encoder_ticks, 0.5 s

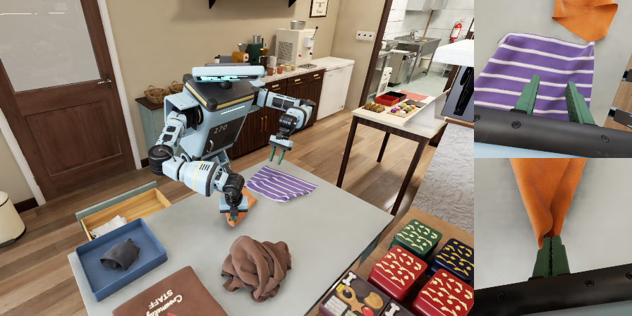R joints 102 53 -87 85 93 -85 -108, 521 -344 859, -14 12 -98, 66 75 0, 2. L joints 104 34 -81 115 85 -73 -5, 436 30 950, 3 -41 -91, -100 -9 1, 38. Torso joints 425. Base. Camera 1114 -904 1649, -61 60 -51, 70 72 0
3203,2656,1061,3010,3105,1077,814,2,3227,2430,1130,3354,3020,1221,1993,38,425,0,0,2048

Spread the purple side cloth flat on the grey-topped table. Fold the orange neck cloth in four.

3170,2638,1059,2949,3090,1108,768,3,3239,2410,1124,3337,3016,1201,2009,35,425,0,0,2048
